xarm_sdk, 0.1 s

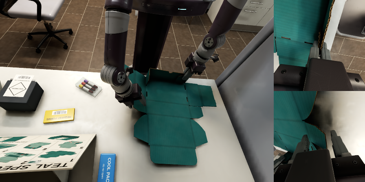R 562 -127 47, -4 44 -90, 0 -90 -44, 56. L 398 123 65, 1 -13 -99, -100 -1 -1, 9. Base. Camera 872 -184 607, -56 8 -83, 0 99 10
right.set_servo_cartesian([562.0, -126.7, 47.1, -153.8, 2.3, 0.8])
right.set_gripper_position(509)
left.set_servo_cartesian([398.4, 122.6, 65.1, -179.4, -7.7, -89.3])
left.set_gripper_position(80)
base.move(0.0, 0.0, 0.0)

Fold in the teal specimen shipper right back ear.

right.set_servo_cartesian([561.9, -114.9, 52.9, -153.8, 2.1, 0.7])
left.set_servo_cartesian([398.3, 122.7, 65.0, -179.6, -8.0, -89.4])
left.set_gripper_position(0)
base.move(-0.1, 0.0, 0.0)
